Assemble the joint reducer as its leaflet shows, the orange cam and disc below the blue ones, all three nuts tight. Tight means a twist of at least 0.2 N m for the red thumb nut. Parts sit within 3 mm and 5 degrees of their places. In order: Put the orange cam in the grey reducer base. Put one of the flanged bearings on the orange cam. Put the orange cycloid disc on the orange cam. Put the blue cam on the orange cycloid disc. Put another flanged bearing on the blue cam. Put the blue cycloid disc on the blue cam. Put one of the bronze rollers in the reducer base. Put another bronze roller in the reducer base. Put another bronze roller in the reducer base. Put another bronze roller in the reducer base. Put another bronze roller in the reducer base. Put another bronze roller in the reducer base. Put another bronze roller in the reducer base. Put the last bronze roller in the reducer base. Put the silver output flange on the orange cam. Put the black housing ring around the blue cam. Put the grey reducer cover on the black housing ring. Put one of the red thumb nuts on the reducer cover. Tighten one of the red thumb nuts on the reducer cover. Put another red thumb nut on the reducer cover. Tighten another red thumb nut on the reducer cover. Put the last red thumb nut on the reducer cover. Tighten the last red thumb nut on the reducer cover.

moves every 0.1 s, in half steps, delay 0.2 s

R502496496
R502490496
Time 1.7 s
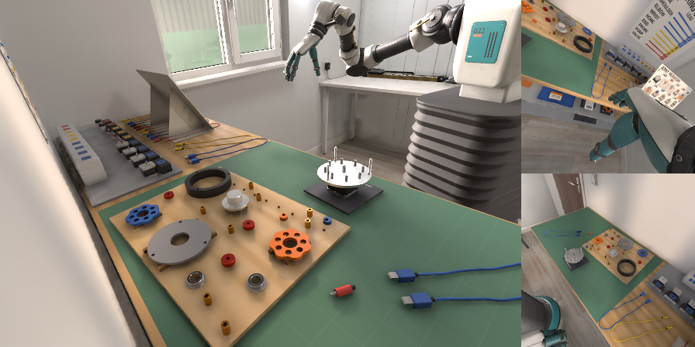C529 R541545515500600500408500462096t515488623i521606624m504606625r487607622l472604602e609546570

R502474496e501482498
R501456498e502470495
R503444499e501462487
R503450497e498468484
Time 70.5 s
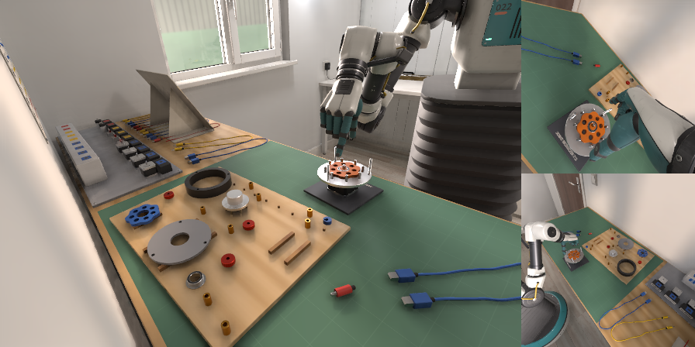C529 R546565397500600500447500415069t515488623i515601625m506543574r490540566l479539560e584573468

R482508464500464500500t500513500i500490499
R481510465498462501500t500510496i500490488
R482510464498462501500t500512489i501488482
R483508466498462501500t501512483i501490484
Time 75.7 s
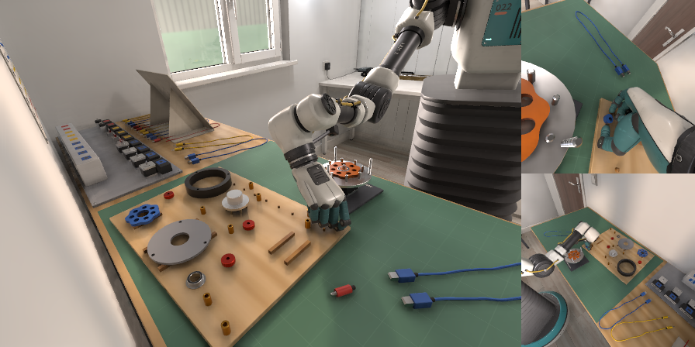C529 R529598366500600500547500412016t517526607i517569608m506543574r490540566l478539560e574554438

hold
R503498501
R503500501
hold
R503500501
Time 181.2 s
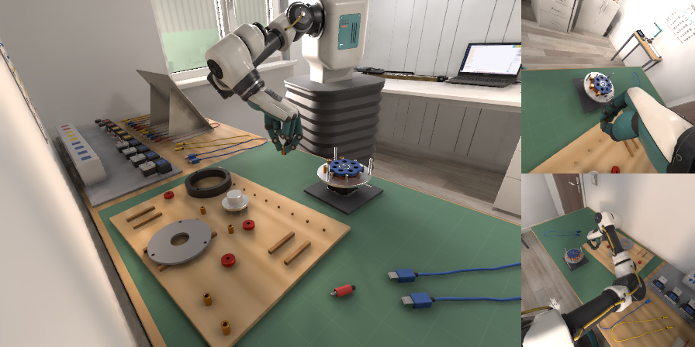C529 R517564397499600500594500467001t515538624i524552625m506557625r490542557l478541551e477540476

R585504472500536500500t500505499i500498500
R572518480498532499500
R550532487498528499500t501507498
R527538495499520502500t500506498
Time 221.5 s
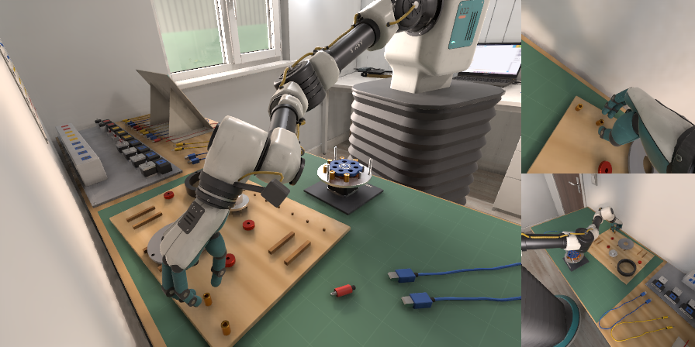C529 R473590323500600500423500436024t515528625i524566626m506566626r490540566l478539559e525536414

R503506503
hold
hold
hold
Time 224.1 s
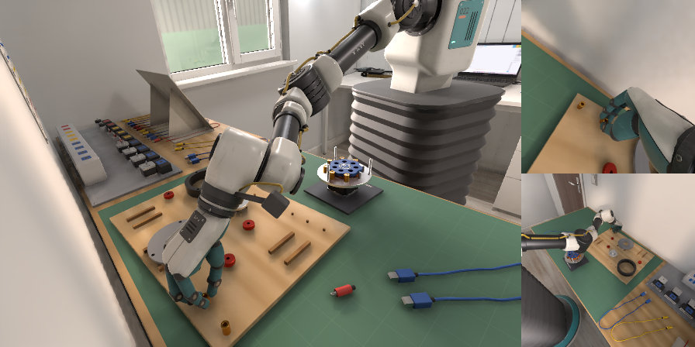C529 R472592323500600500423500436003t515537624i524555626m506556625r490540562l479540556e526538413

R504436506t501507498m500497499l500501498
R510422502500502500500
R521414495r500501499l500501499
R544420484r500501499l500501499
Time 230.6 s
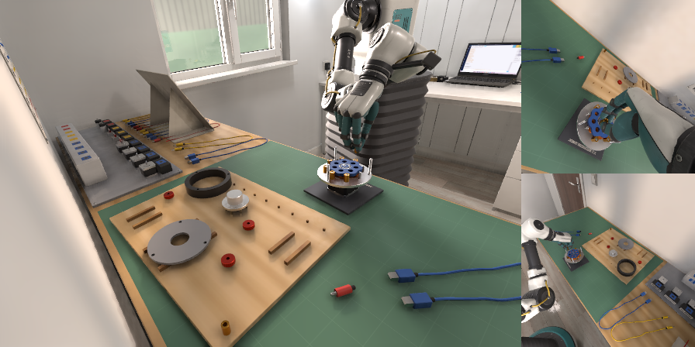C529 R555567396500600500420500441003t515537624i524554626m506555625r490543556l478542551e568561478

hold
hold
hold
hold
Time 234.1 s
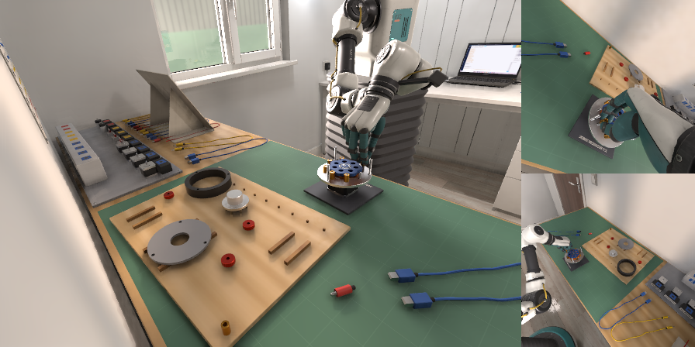C529 R557575395500600500420500441003t515537624i524554626m507555625r490543556l478542551e569564481

R501498503
R501500503
R501502503
R503502503
R503502503
R501502503
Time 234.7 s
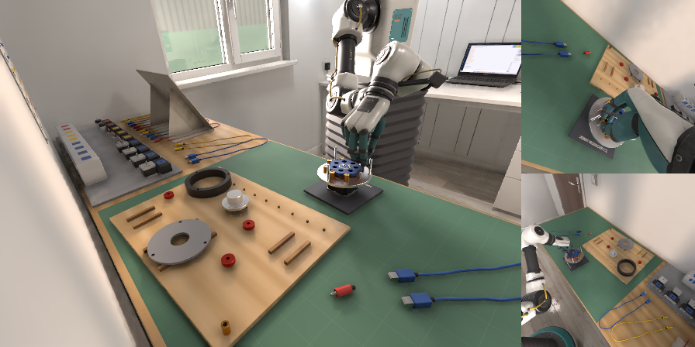C529 R557576395500600500420500441003t515537624i524554626m507555625r490543556l478542551e569565481

R501502503
R501500503
hold
hold
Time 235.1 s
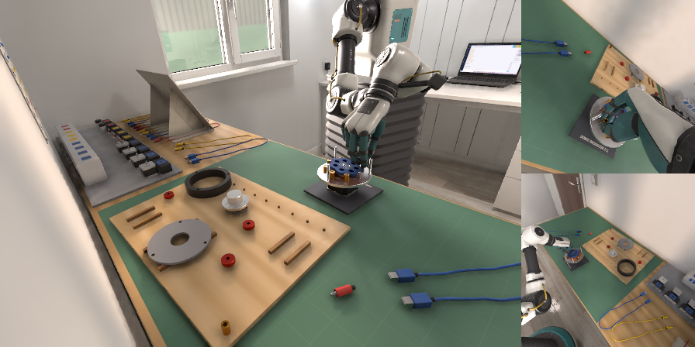C529 R557576395500600500420500441003t515537624i524554625m507555625r490543556l478542551e570565482

hold
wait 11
Rt500504499i500498499m500498499
Rt500499500i500499500m500499500
Rt500498500i500502500m500502500
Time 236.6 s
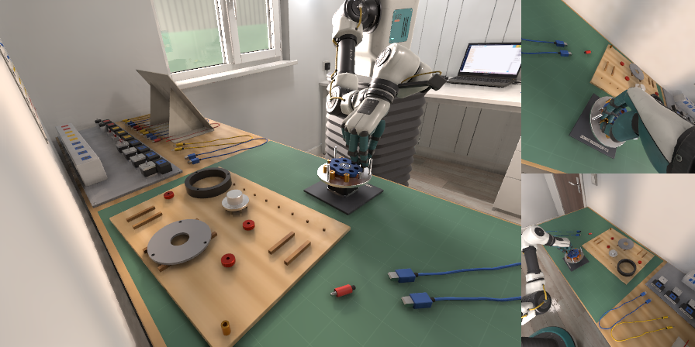C529 R557576395500600500420500441003t515537624i524554625m507555625r490543556l478542551e570565482

Rt500496500i500505500m500505500
Rt500492500i500512500m500511500r500499502l500499501
Rt500491500i500511500r500498504l501497503
Rt500496500i500507500r500499503l500499503
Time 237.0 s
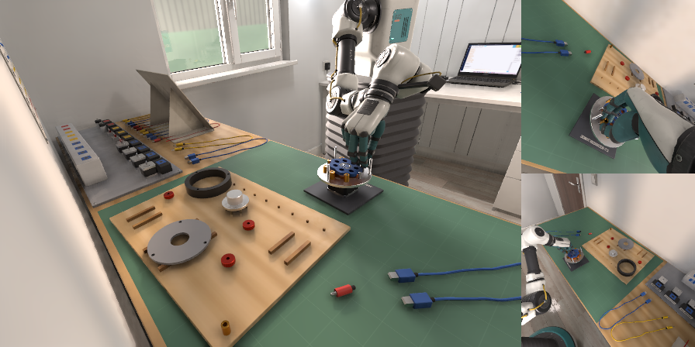C529 R557577395500600500420500441013t515532624i524559625m507560625r490543556l478542551e569565482

Ri500502500r500499506l501499505
Rr500499505l501499504
Rl501499504
R501484503r500500502
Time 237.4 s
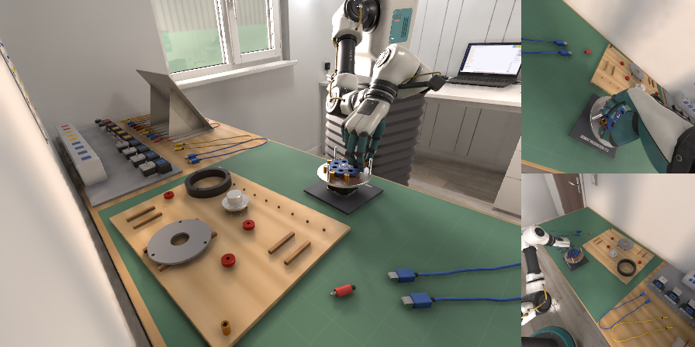C529 R557577395500600500420500441024t515528624i524566625m507566625r490541563l479540557e569565482

R501462503r500500502l500500502
R489444502
R468436505
R438446506
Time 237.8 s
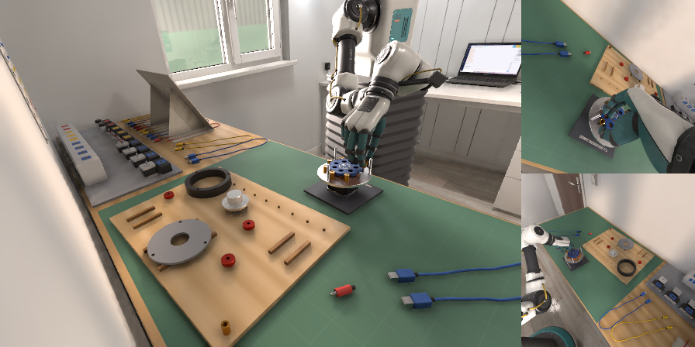C529 R557572395500600500420500440024t515528624i524566625m507566625r490540565l479539559e569563480

R411470509500498500500
R393490511
R389500511500498500500
R389502511
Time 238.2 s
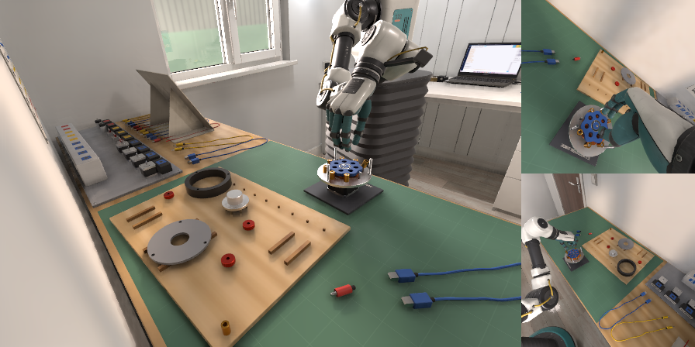C529 R540565396500600500420500440024t515528624i524566625m507566625r490540566l479539560e551557481

R393500511500498500500
R391498510
R393498511
R395498511498498499500
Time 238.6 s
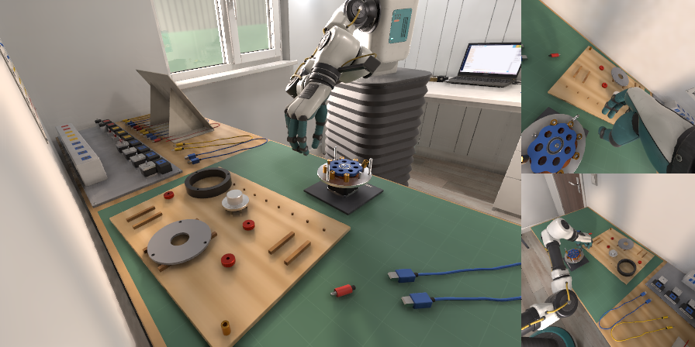C529 R517566398500600501421500439024t515528624i524566625m507566625r490540566l479539560e529545489

R402496510
R417494509
R435494507
R457494505
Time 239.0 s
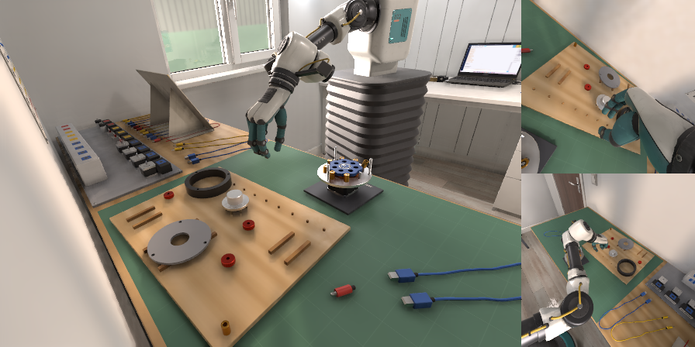C529 R498566399501600500422501438024t515528624i524566625m507566625r490540566l479539560e516529496

hold
R497496503
hold
hold
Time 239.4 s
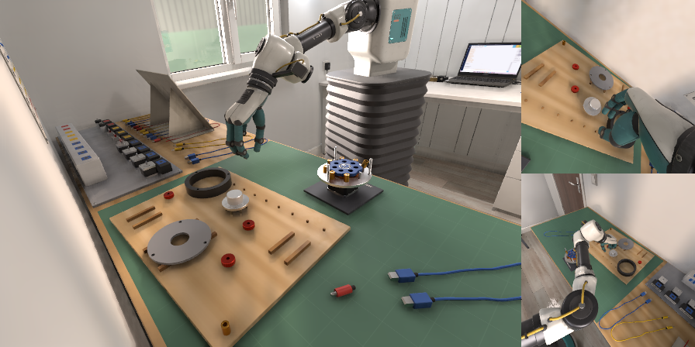C529 R491566400500600500422500438024t515528624i524566625m507566625r490540566l479539560e515526497

B501500500
B506499500
B512497500
B518496500
B524495500
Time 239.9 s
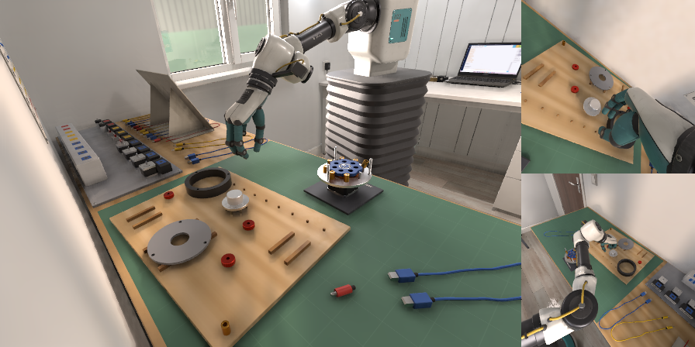C529 R491565398500600500422500438024t515528624i524566625m507566625r490540566l479539560e515526495

B530494500
B535493501
B539492501
B542491500
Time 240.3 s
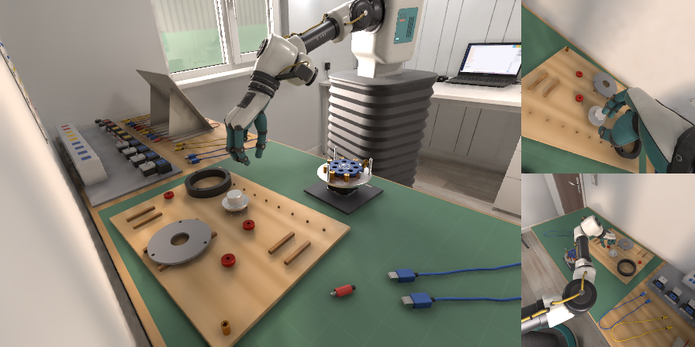C529 R493566385500600500422500438024t515528624i524566625m507566625r490540566l479539560e517526482

B546491500
B549490501
B551489501
B550490500
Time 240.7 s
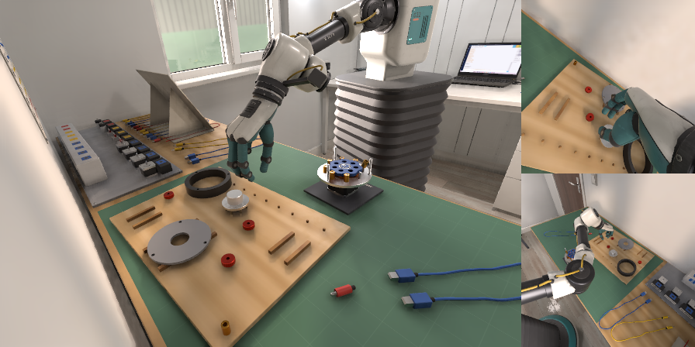C529 R496565364500600500422500438024t515528624i524566625m507566625r490540566l479539560e520526461

B550490500
B550490501
B549490501
B547490500
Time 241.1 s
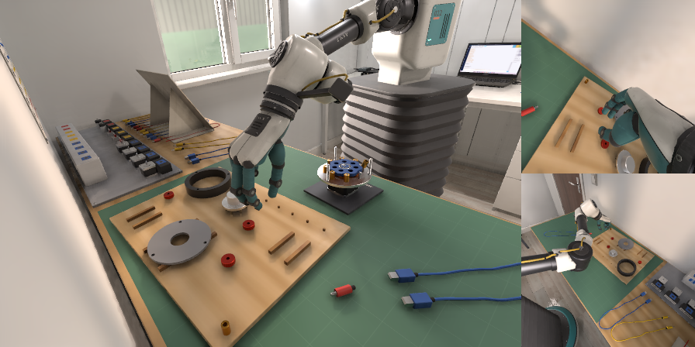C529 R499566344500600500422500438024t515528624i524566625m507566625r490540566l479539560e523526439

B544491500
B539492500
B535493500
B530494501
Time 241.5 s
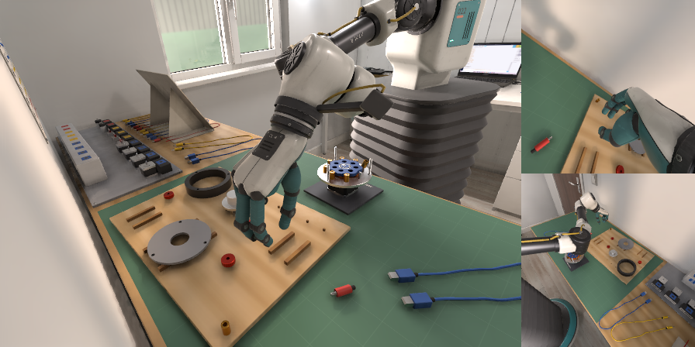C529 R502566321500600500422500438024t515528624i524566625m507566625r490540566l479539560e526526419

B525495501
B519496500
B513497500
B507498500
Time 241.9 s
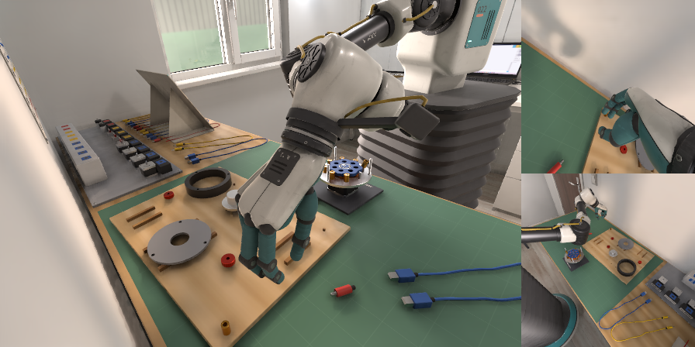C529 R504566310500600500422500438024t515528624i524566625m507566625r490540566l479539560e527526408

hold
hold
hold
hold
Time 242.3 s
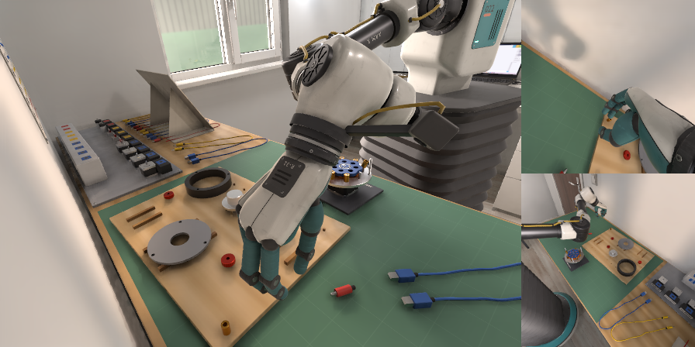C529 R504566308500600500422500438024t515528624i524566625m507566625r490540566l479539560e527526406

hold
hold
hold
hold
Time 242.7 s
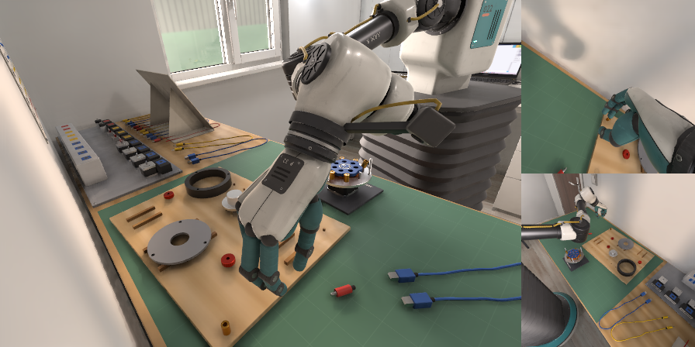C529 R504566308500600500422500438024t515528624i524566625m507566625r490540566l479539560e528526406

R485506505
R466518506
R443530508500498500500
R434534509
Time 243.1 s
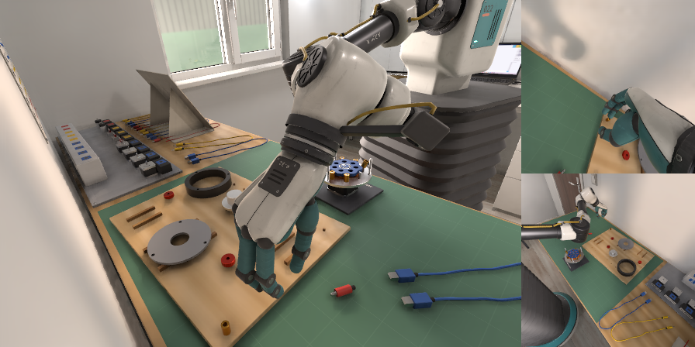C529 R501568309500600500422500438024t515528624i524566625m507566625r490540566l479539560e528527406

R434534509499498502500
R441530507
R455524506499498502500
R466516506
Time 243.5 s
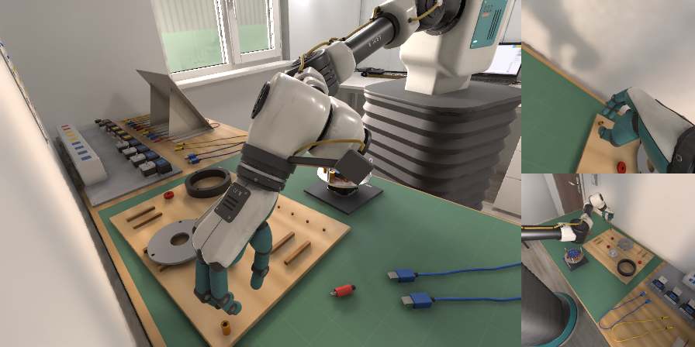C529 R487575309500600500423501436024t515528624i524566625m507566625r490540566l479539560e530530404

R483506504
R496500505
hold
hold
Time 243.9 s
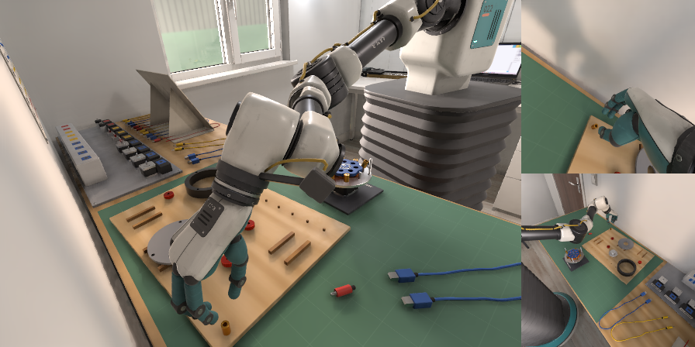C529 R482578310500600500423500436024t515528624i524566625m507566625r490540566l479539560e533532401

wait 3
R505496504
hold
R504494506
R502494505
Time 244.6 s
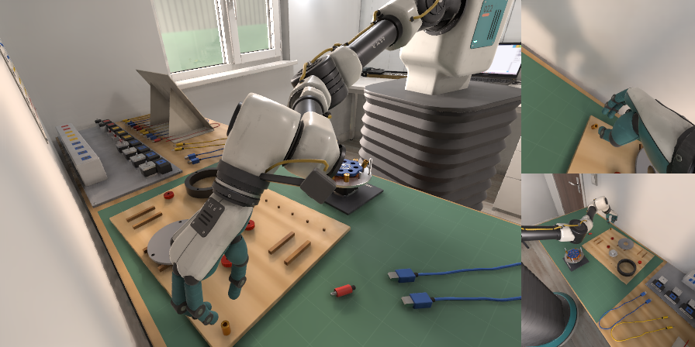C529 R482578310500600500423500436024t515528624i524566625m507566625r490540566l479539560e533532402

hold
hold
hold
hold
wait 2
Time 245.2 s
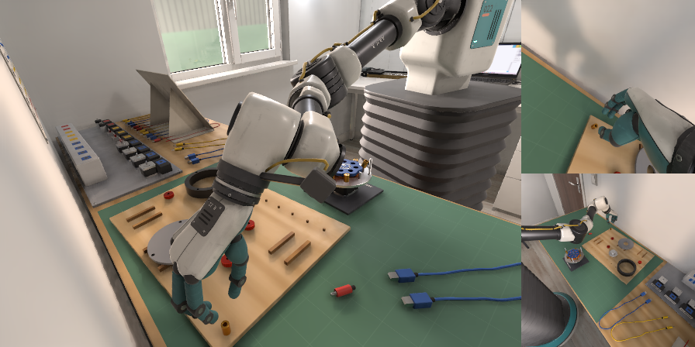C529 R482578310500600500423500436024t515528624i524566625m507566625r490540566l479539560e532532402

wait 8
R500516506
R499534508
R499544508
R499538508
R500532506
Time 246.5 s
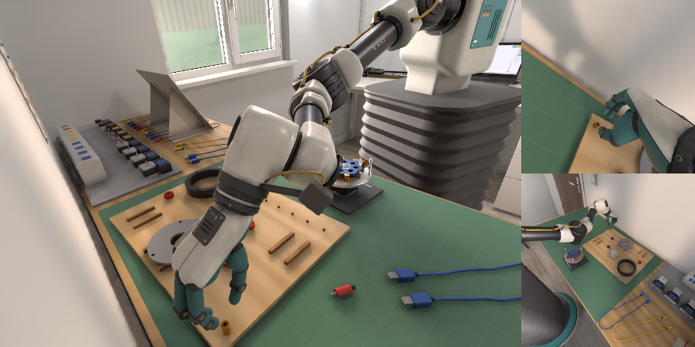C529 R482585310500600500423500436024t515528624i524566625m507566625r490540566l479539560e534535401

R500526504
R503518503
R505514504
hold
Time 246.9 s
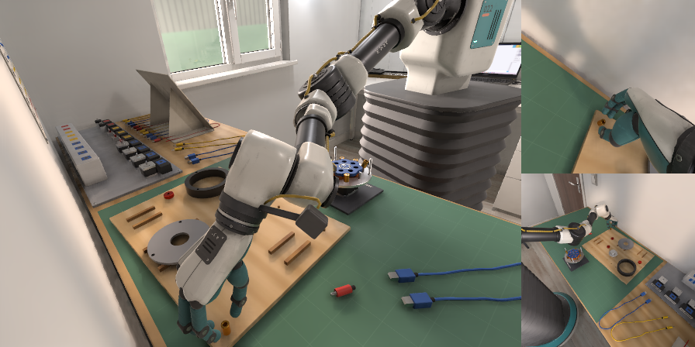C529 R481591311500600500423500436024t515528624i524566625m507566625r490540566l479539560e537538400

hold
hold
Rt500505500i500495500m500496500
hold
Ri500495500m500496500
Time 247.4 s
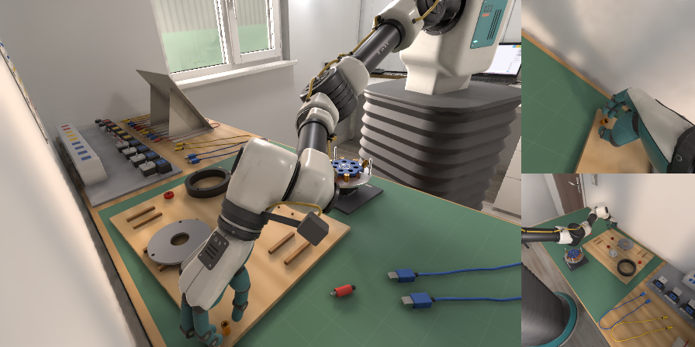C529 R481592311500600500423500436022t515529624i524565625m507565625r490540566l479539560e537539400

Rt500504500i500494500m500496500
Rt500504500i500495500m500496500
Ri500494500m500496500
Rt500504500i500494500m500496500
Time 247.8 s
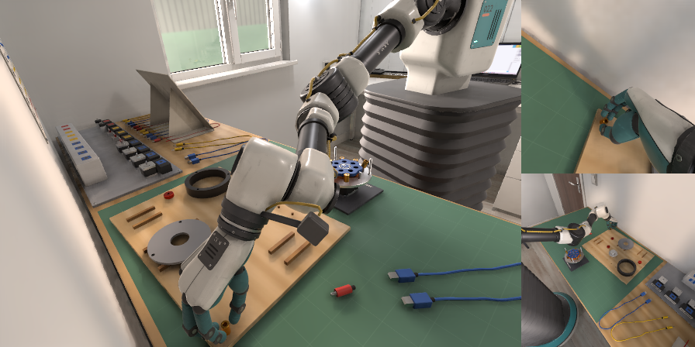C529 R481592311500600500423500436010t515534624i524558626m507560625r490540566l479539560e537539400

Rt500504500i500494500m500496500
Rt500501500i499498499m499500500
Rt500505498i499498498m499498499r500500499l500500499
Rt501509497i499497498m500497498r500500497l501500497
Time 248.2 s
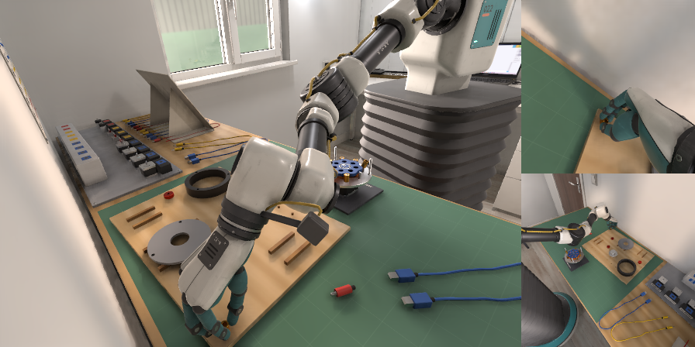C529 R481592311500600500423500436005t515536625i524553626m507557626r490540566l479539560e537539400

Rt501507498i499497499
R503496503m500497499r500500497
Ri499496499r500500497l500500498
R503486503l500500498
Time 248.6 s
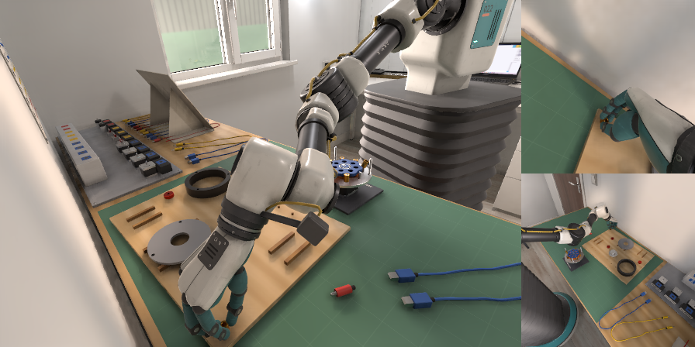C529 R481592311500600500423500436003t515537624i524554626m507557625r491540563l479539557e537539400

R502470505r500500497l500500498
R502448505l500501498
R502428505r499501498
R516418498l500501499
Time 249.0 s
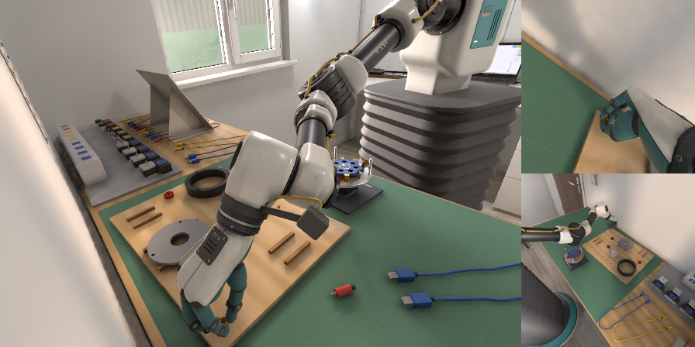C529 R481587311500600500423500436003t515537624i524554626m506557625r491540560l479539554e535536401

R543418484t500506498l500501499
R570436469r500501499l500501499
R589456457t500507498l500501499
R600476453i499496498m500496498r500501498l500501499
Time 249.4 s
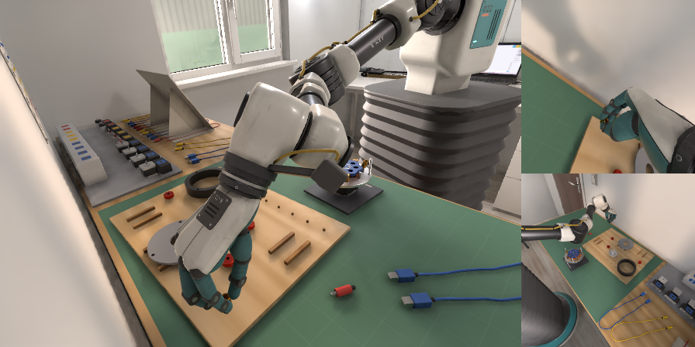C529 R488572307499600500423499436003t515537624i524554626m506557625r490541558l478541553e533532401

R602486452
R602490452t501507498r500501498l500500499
R603490454i499496499r500501499
R603490461
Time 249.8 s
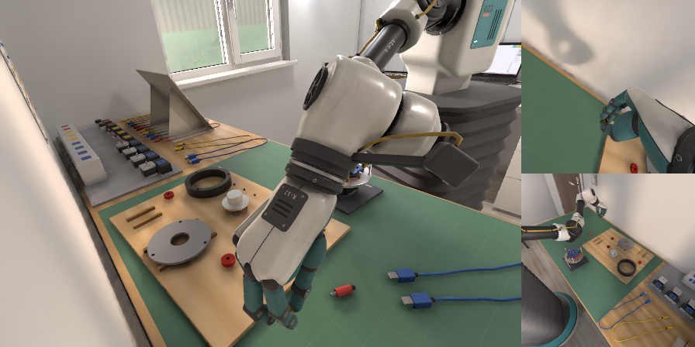C529 R511569296500600500423500436003t515537624i524553625m506556625r490542556l478542552e546540390

R607490466
R609492473
R610492482
R608492492500496500500
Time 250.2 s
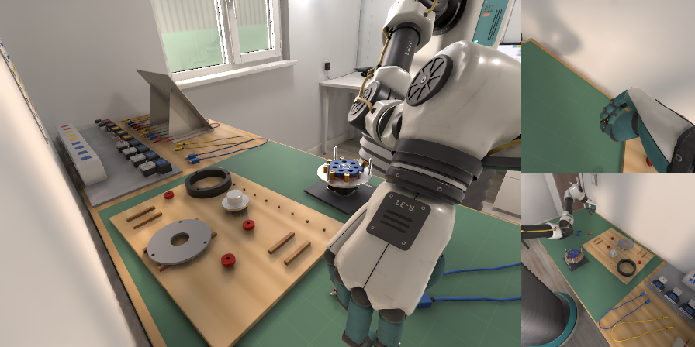C529 R533568289500600500423500436003t515537624i524553626m506556625r490543556l478542551e562545381

R610490499500488500500
R609492508500476500500
R608492514500468500500
R606492520501462498500
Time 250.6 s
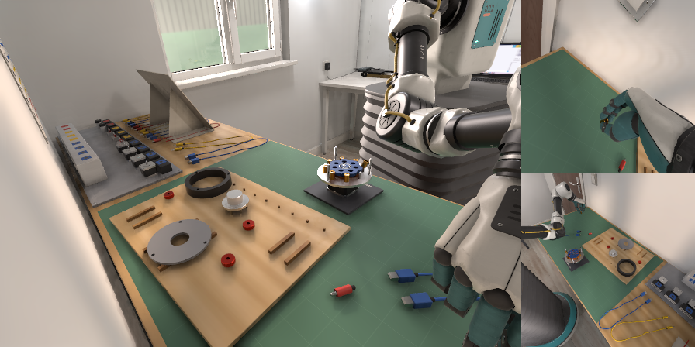C529 R553567288499600500429499430003t515537624i524553626m506556625r490543556l478542551e574551380

R602492524501462498500
R602492529501462498500
R603494533500462500500
R603492533500460500500
